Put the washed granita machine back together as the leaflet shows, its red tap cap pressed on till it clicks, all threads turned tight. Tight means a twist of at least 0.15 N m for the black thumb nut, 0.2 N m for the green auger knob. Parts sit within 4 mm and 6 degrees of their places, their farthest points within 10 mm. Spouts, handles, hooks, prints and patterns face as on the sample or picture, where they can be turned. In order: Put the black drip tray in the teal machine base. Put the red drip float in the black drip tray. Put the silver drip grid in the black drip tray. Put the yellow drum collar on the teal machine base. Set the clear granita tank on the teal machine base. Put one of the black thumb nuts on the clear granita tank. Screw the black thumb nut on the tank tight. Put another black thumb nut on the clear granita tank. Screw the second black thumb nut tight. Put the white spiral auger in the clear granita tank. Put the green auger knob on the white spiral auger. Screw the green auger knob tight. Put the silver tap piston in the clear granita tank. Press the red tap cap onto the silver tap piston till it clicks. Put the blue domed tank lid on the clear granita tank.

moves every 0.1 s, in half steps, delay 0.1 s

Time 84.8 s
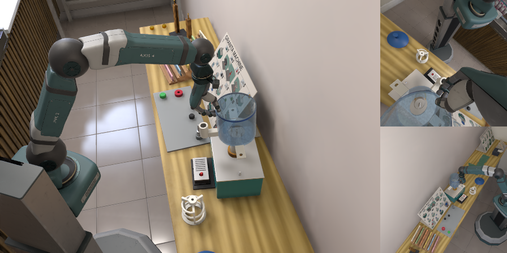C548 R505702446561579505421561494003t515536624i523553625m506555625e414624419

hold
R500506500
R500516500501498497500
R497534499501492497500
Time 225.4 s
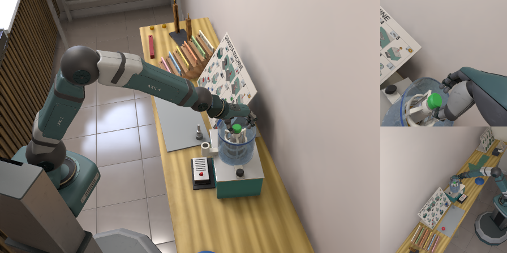C548 R528723446516599504596484524046t512514624i524574625m506575625e421627416

R511500526500496500500t505504500
R519500520t503506500
R525500509t501507500
R528498499500502500500t499508499
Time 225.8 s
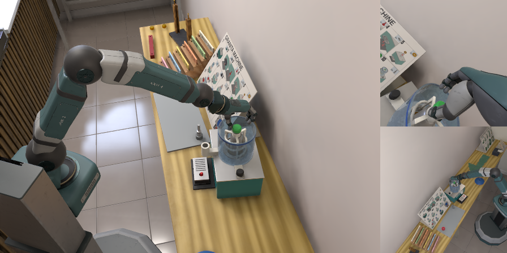C548 R529723451515599504595484527048t519512625i524574625m506575625e423629418

R528498488500504500500t496509499
R523500477500504500500t493509499
R513500469500504500500t489507499
R499502466500504500500t490500500
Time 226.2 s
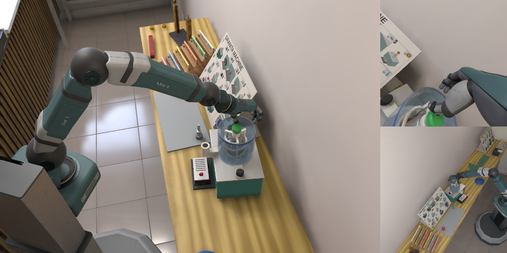C548 R535722449515599504596484524034t524526623i524574625m506575625e426631417

R484502472500504500500t489495501
R475504482t492490502
R469502494t494487502
R468502501500498500500t499487502
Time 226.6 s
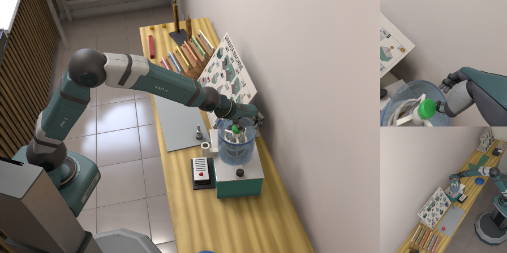C548 R533722444516599504596484522031t511529622i524574625m506575625e424629416

R472502512500496500500t503487502
R477504518t507490502
R487504516t509494501
R497500508500498500500t508499500
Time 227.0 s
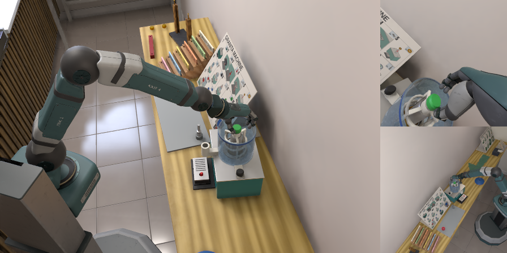C548 R528723446516599504596484524045t508514625i524574625m506575625e421627416

Rt506502500
Rt503505500
R500500500t501506500
Rt500506499
Rt500507499
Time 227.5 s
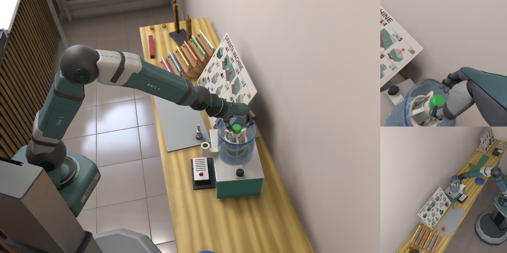C548 R527723447516599504596484524045t516514625i524574625m506575625e421627416

Rt500507499
Rt500508499
R503498512500498500500t500508499
R508498523500496500500t500509499
R515498526t500510499
R524498520500498500500t500511499
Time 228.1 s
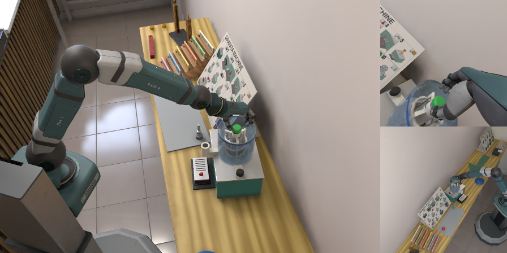C548 R527723449515599504595484526045t516515624i524574625m506575625e421628417

R528500510t498512499
R530500498t496512499
R528500484500504500500t493509499
R520500476500504500500t491503499
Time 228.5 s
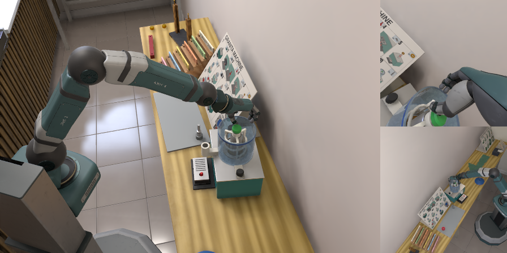C548 R533723452515599504595484526033t521526624i524574625m506575625e425631418

R510500472500504500500t491498500
R497502473500504500500t494494500
R486502478t497492501
R479502481500502500500t499490501
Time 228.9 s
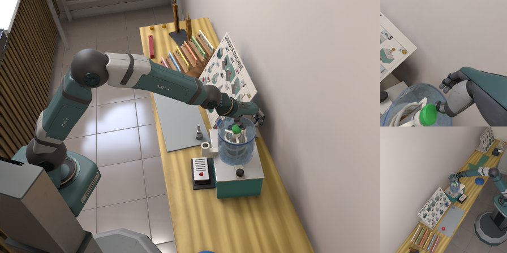C548 R535723447515599504596484523030t512530623i524574625m506575625e426631417

R472500490t501488502
R470502500500498500500t503487502
R473502514t506488502
R480504519500496500500t508491502
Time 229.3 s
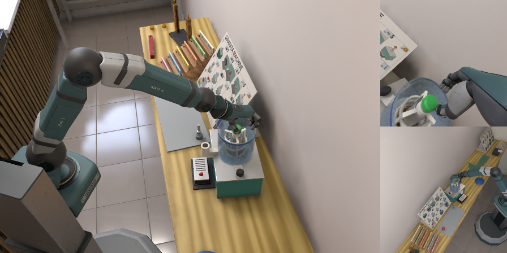C548 R530722444516599504596484522038t507522623i524574625m506575625e422628415

R489504515t509495501
Rt508500501
Rt505502500
Rt503504500
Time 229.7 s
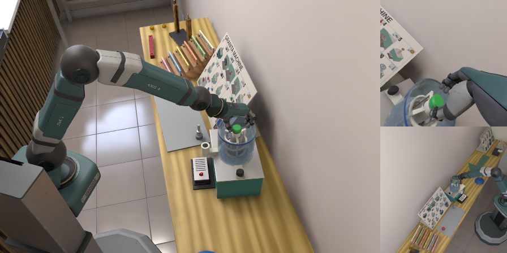C548 R527723447516599504596484524047t516512625i524574625m506575625e421627416

Rt502505499
Rt501506499
Rt500507499
Rt500508499
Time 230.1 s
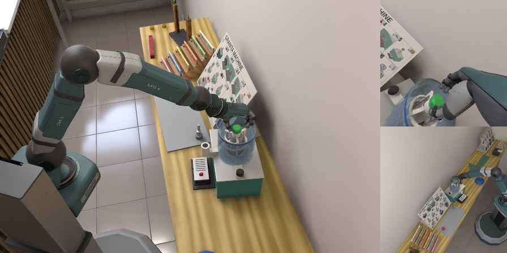C548 R527723447516599504596484524046t517514625i524574625m506575625e421627416

R502498504t499508499
R503498512500498500500t499509499
R506498519500496500500t499509499
R512498523t500510499
R518498521500498500500t500511499
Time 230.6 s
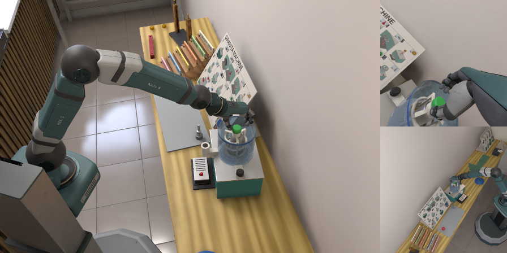C548 R527723450515599504595484526046t516514624i524574625m506575625e422628417

R525498513t500513499
R529498507t500515499
R532498499t499518498
R533500490499502498500t497522498
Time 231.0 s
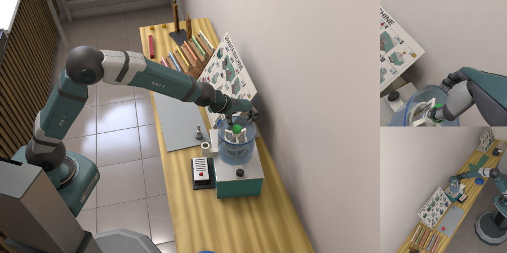C548 R531723451515599504595485526053t520506625i524574625m506575625e424630418

R530500483501504497500t495527497
R527500477501504497500t492532497
R533502480501504497500t491535496
R538500488t485513500
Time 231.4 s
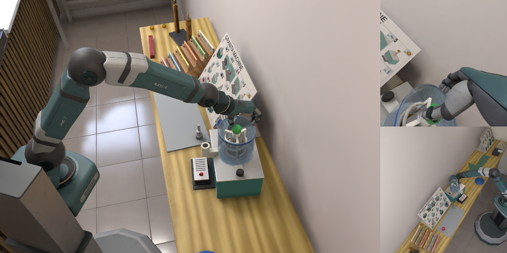C548 R532722449514599504596485524057t530503624i524574625m506575625e425630417

R534490492t485515500i500496499m500495498
R523474497498498496500t487527499i499490498m500489497
R508450499495494498500t489542494i498483496m500483494
R496432502490490498500t491544493i498485496m499485495
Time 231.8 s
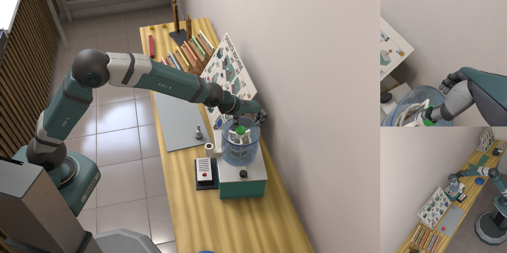C548 R536719447515599504596485523048t528505624i523568624m506568623e426631417

R484432504485484500500t496536489i499489497
R473436507480478500500t496486503i502514503m500514505
R459462506470466500500m501517506
R451500503464458502500i502515504
